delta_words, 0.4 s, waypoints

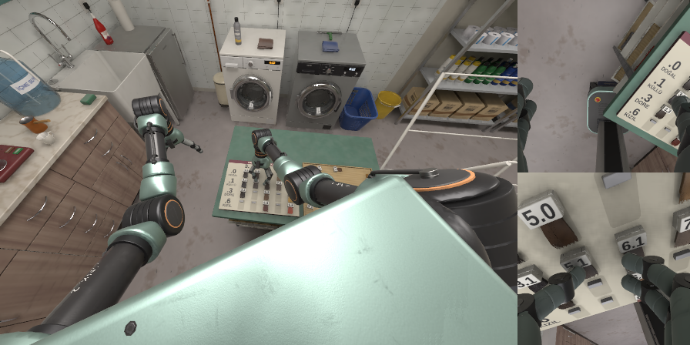R 10 776 399, -1 92 -40, 92 -14 -35, 34, tips 0 -26 146, 12 25 147, -12 25 147. L -313 578 407, 0 100 0, 91 0 41, 126, tips 0 75 145, 12 -74 147, -12 -74 147. Base. Head -24 60. Camera 829, 0 87 50, 100 0 0

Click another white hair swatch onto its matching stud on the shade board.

R left 3 down 15 tipaway 0t500500500i500500500m500499500 L near 1 tipaway 0 B500499500
